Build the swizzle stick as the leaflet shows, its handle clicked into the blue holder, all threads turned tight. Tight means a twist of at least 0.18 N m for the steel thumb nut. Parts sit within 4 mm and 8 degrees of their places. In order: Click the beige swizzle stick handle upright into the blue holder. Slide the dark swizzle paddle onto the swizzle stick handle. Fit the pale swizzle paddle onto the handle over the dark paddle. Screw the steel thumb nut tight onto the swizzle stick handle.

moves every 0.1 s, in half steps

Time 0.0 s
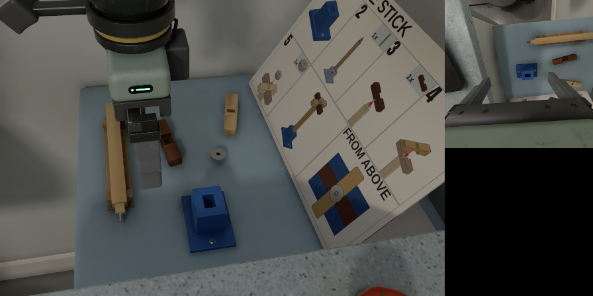C548 R483584328500600500479500598110e411482296

R500500500500500500497
R495506505498506502500
R489516515498516509496
R485524526499524513500
R482528531499530515496
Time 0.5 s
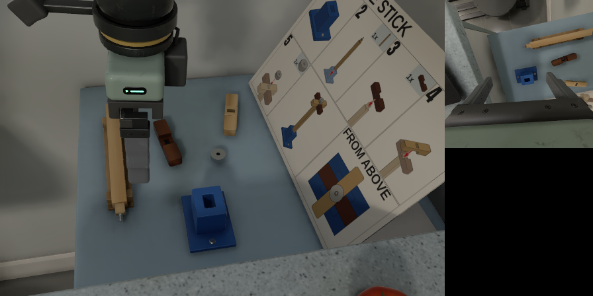C548 R481588332493600499493500600099e413484298

R481530533500532516500
R481532533502534516496
R479532536502534518500
R479530536504532518496
R481532535504532516500
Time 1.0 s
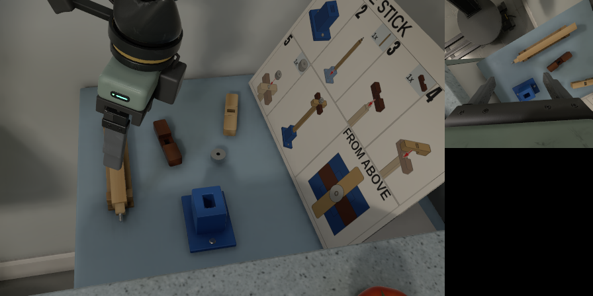C548 R475597341477597506525500597091e420490304

R481530535506534515496
R480530537507534515500
R481532535507534515496
R482530537507532515500
R482530537509532514496
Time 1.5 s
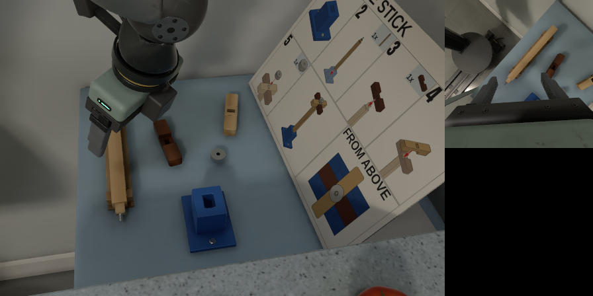C548 R471605350469593519552500585083e425494307

R482530539511534514500
R484530539511534514496
R484530539513532511500
R484530539513532511496
R486528538515534511500
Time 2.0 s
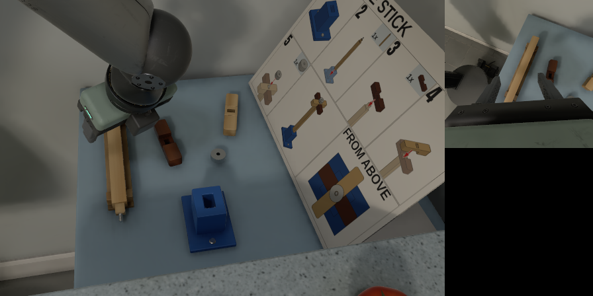C548 R465614362467585541578500562071e430498307

R486528538514534509496
R486528536514534507500
R486530538516532507496
R488528538516532507500
R488528538516534507500
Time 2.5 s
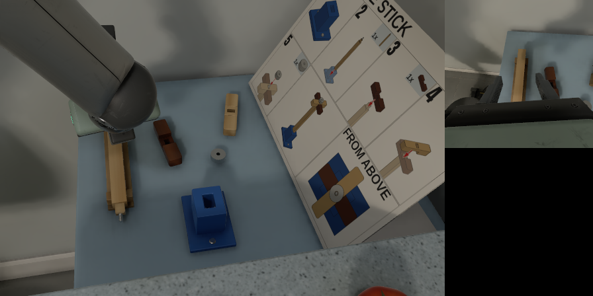C548 R462621372476576560593500537063e436502304

R491534531513528505500
R494540518509518502500
R496532511506510501500
hold
R500502500
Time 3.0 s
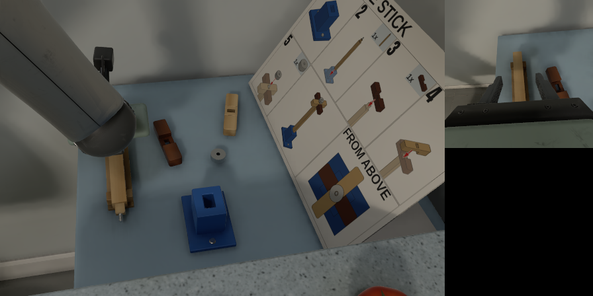C548 R460629377484571569598500522063e443509300

hold
R500500500500500500490
R500512500
R500532500500500500491
R502544500
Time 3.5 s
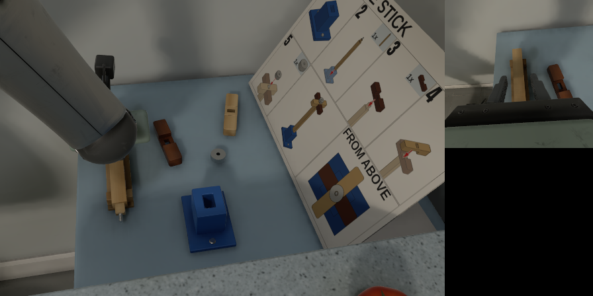C548 R460634377484571569598500522044e445511300

R502544498
R500532498
R500514498
hold
R500500500500500500460
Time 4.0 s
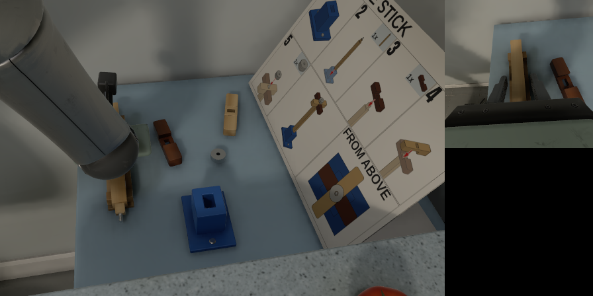C548 R460639376484571569598500522041e449517300

R500500500500500500460
R500500500500500500474
hold
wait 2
R503476497496496499500
R508454492491492498500
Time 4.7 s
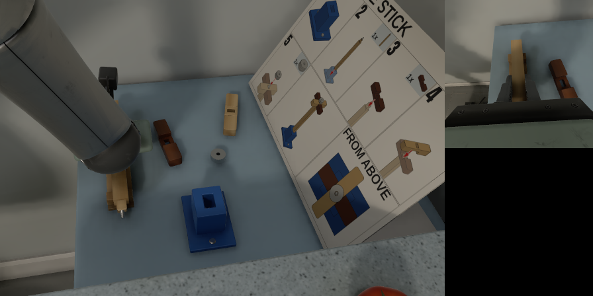C548 R461637376484571568597500523021e448515301

R512458483485484495500
R517474476478476493500
R521482475475474491500
R523482474475474489500
R524482472475474489500
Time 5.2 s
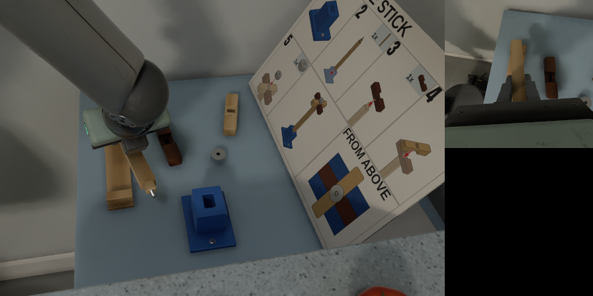C548 R466629369477586546589500545021e436506311

R524480472475474489500
R525480474476474487500
R525480474478476485500
R525480474480476484500
R527480473480474484500
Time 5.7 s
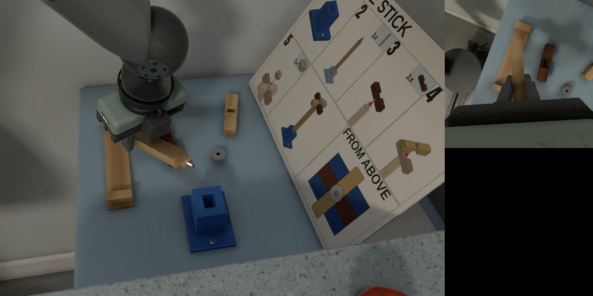C548 R473623362480595524578500563021e429503318

R527480473479474482500
R527478475481474482500
R527478475481474480500
R529478475483474479500
R529478475485474479500
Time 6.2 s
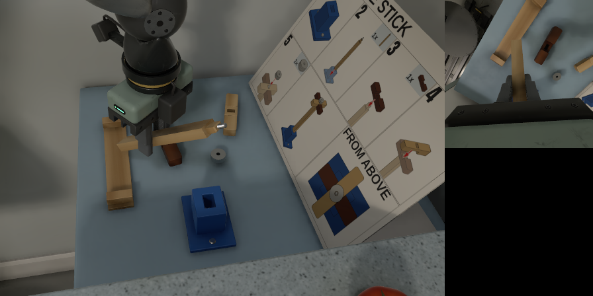C548 R481617354497600502557500582021e422500323

R529478475485476479500
R528476477487476478500
R530476479486474476500
R530476477488474476500
R530476479490474476500
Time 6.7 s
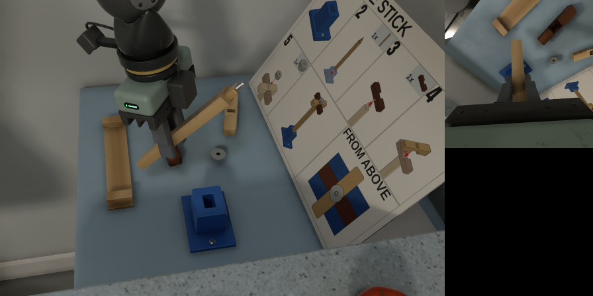C548 R490610348519598492535500594021e415496324

R532476478490476476500
R530476481492476475500
R528476481494474475500
R528476481496474472500
R527480484496474472500
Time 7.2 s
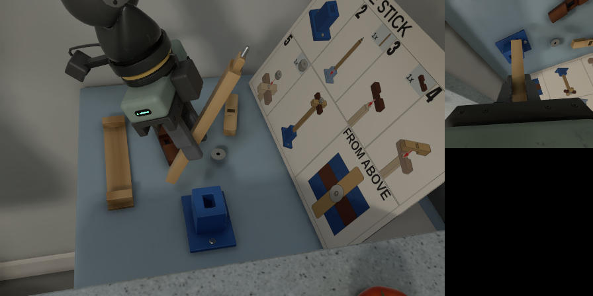C548 R497604343542591494514500599021e409492323

R525484486496476474500
R522490489498476474500
R521496491500474473500
R517500492502474475500
R515506493503476477500
